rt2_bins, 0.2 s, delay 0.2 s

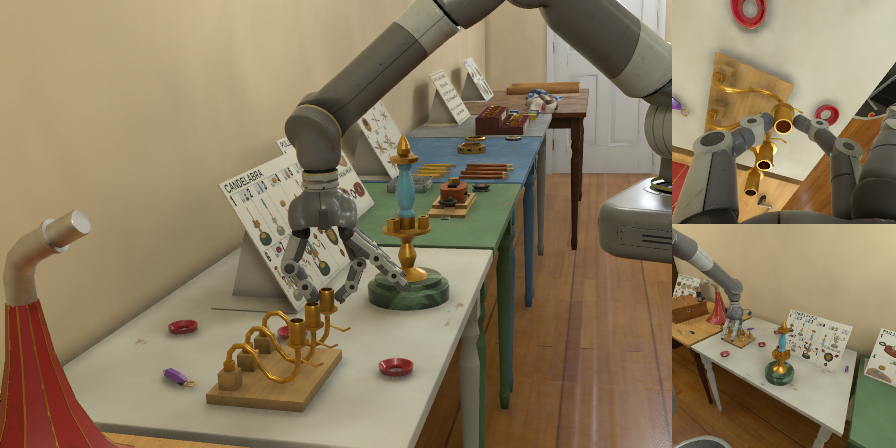R 538 370 933, 0 0 -100, -77 -63 0, 24, tips 0 -25 175, 30 124 157, 0 22 178, -30 124 157. Base. Camera -290 1431 1374, 59 -78 -24, -80 -59 -5

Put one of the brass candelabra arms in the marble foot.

0 128 128 131 128 128 128 249 128 136 125 128 127 129 128 117 122 128 125 130 128 128 128
